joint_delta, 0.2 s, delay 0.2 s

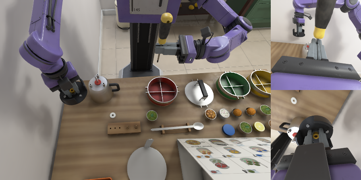R joints 132 15 14 59 5 -89 -5, 630 -299 194, 0 0 -100, 58 -81 0, 21. L joints 61 48 126 103 132 55 -80, 505 21 299, -1 -100 -1, -100 1 0, 5. Torso joints 702. Base. Camera 895 -59 674, -50 0 -87, -2 100 1

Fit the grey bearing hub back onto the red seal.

R539501495567487533506490 L499501501502501499500495
